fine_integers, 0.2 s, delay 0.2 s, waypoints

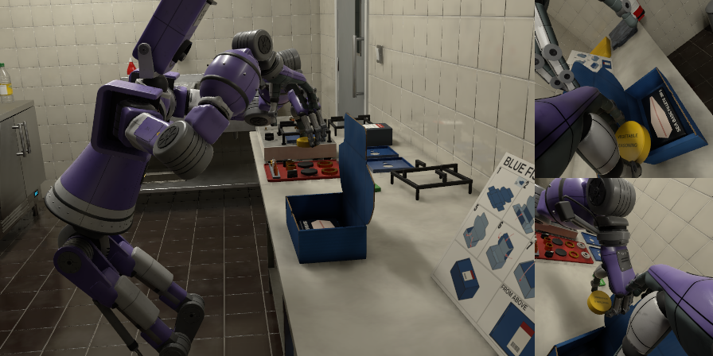R 456 -201 1174, 13 13 -98, 70 70 18, 96, tips 15 -17 120, 21 110 122, 4 111 123, -13 112 119. L 506 -116 1089, 19 5 -98, -27 96 0, 50, tips 15 -13 124, 21 -80 126, 4 -76 125, -12 -72 122. Base. Camera 379 -1605 1420, 1 96 -28, 100 -2 -4
45647,-20098,117417,11726,28301,2555,9600,1526,-1692,12031,2111,11031,12181,386,11116,12268,-1272,11150,11913,50649,-11622,108924,-3947,29141,334,5009,1496,-1293,12411,2074,-7978,12557,391,-7627,12550,-1238,-7210,12203,0,0,0

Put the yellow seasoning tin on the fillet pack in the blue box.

45627,-20110,117463,11739,28310,2522,9600,1491,-1648,12067,2115,11165,12092,387,11119,12266,-1270,11163,11909,50618,-11571,109023,-3927,29108,361,3619,1590,-2504,12302,2112,-7284,12432,394,-7233,12416,-1242,-7288,12205,320,-6132,149
